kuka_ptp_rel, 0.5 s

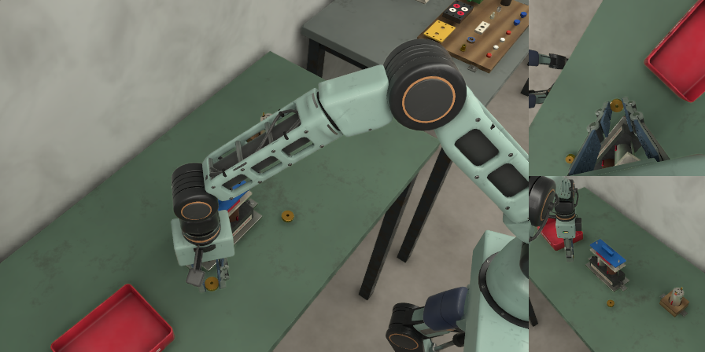R joints 4 43 25 88 -21 54 -93, 568 122 931, -1 0 -100, 87 50 -1, 25. Torso joints 374. Base. Camera 333 531 1841, 19 -59 -79, -95 -31 1

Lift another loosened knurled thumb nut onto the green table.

PTP_REL {A1 -1.21, A2 3.65, A3 -1.72, A4 1.17, A5 -1.77, A6 -5.14, A7 2.05}
GRIP(17.6)
